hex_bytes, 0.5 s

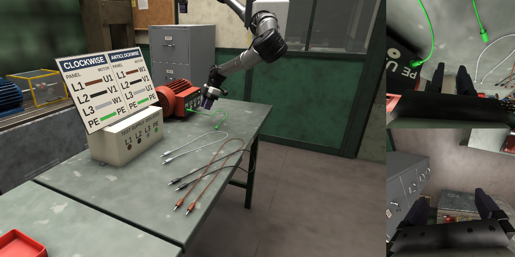R -68 -54 1935, 0 100 0, -12 0 -99, 94. L 62 407 1180, -35 92 -17, 42 -1 -91, 28. Camera 1374, 0 41 91, 100 0 0

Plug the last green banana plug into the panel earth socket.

8008008008008008000008CF94F81964C7FD3E9B4A
